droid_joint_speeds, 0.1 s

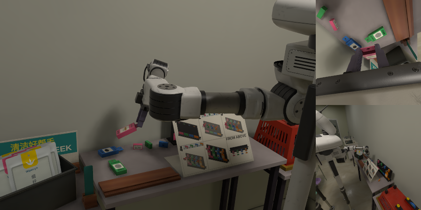R joints -60 90 90 105 107 91 80, 772 113 193, 19 22 -96, -82 57 -3, 31. Torso joints 631. Base. Camera -145 892 702, 68 -65 -34, -68 -73 4

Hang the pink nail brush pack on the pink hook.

[0.46, -0.14, -0.24, -0.58, -0.40, 0.20, -1.18, 0.76, 0.000, 0.000, 0.000, 0.00]
